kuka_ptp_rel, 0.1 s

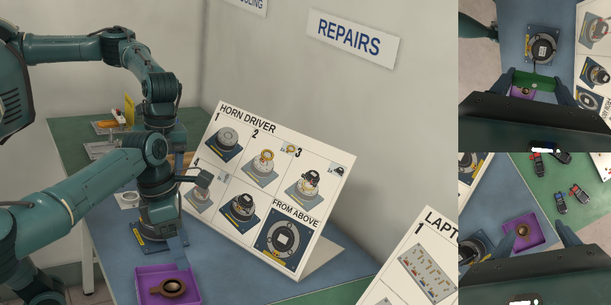R joints 58 71 -57 121 -115 87 54, 442 -335 148, 33 -9 -94, -15 -99 4, 80. L joints 96 -5 -93 76 97 -88 -3, 422 -113 176, 0 0 -100, 99 10 0, 75. Torso joints 385. Base. Camera 293 -1089 707, 25 87 -42, 97 -24 9

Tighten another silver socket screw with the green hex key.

L: PTP_REL {A1 -0.40, A2 -0.30, A3 0.49, A4 -0.33, A5 -0.60, A6 -0.84, A7 -11.00}
L: GRIP(65.6)
